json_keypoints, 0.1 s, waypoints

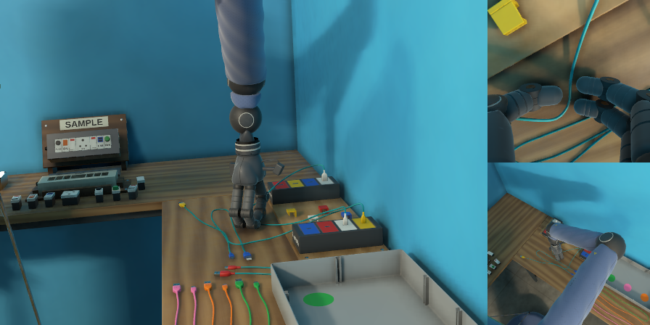R 717 -9 2, 1 -1 -100, -62 -78 0, 15, tips 0 -19 158, 15 18 160, -15 18 160. Base. Camera 340 -1481 537, 23 94 -24, 97 -25 -6
{"arm": {"points": [716.0, -8.2, 121.7, 727.7, 4.1, 1.7, 706.1, -23.1, 1.8], "thumb": [0.0, -19.2, 158.2], "index": [15.2, 18.3, 159.9], "middle": [-15.2, 17.7, 159.6]}, "base": [0.0, 0.0, 0.000]}

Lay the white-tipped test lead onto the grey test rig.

{"arm": {"points": [714.4, -7.8, 119.7, 727.4, 3.4, -0.2, 705.9, -23.0, -0.2], "thumb": [0.0, -17.9, 159.1], "index": [15.2, 15.5, 159.8], "middle": [-15.2, 16.8, 160.5]}}
